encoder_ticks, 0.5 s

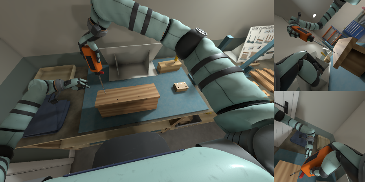R joints 94 25 -57 77 120 -83 33, 466 119 339, -22 6 -97, 41 91 -4, 35, tips 11 12 104, 16 59 105, 3 59 106. L joints 24 50 -16 89 146 -75 -56, 470 210 155, 13 -63 -77, -16 75 -64, 0, tips 18 -37 68, 15 -39 104, 5 -36 63. Torso joints 298. Base. Head -10 52. Camera 104 -11 595, 55 -11 -83, -17 -98 1
3121,2328,1400,2919,3414,1104,2427,35,11,12,104,16,59,105,3,59,106,2325,2613,1862,3057,3710,1196,1413,0,18,-37,68,15,-39,104,5,-36,63,298,0,0,2048,1933,2640

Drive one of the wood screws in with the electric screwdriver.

3106,2333,1394,2943,3392,1118,2432,19,16,60,83,17,30,93,4,31,89,2325,2613,1862,3058,3709,1196,1413,0,18,-37,68,14,-40,105,5,-36,63,299,0,0,2048,1935,2639
